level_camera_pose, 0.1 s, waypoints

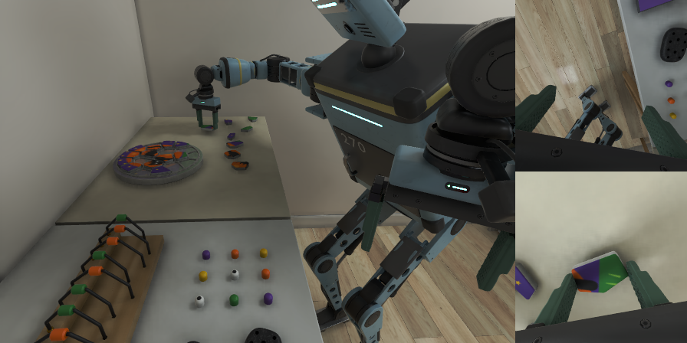R -209 403 1158, 0 100 0, -92 0 40, 64. L 193 238 237, 0 100 0, -88 0 47, 110. Base. Camera 439, 1 48 88, 100 -1 0
R448601539500600500408500540064 L548559309500600500412500547110 B500500500

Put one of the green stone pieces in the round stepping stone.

R447594534500600500417500556054 L548559309501600500412501547110
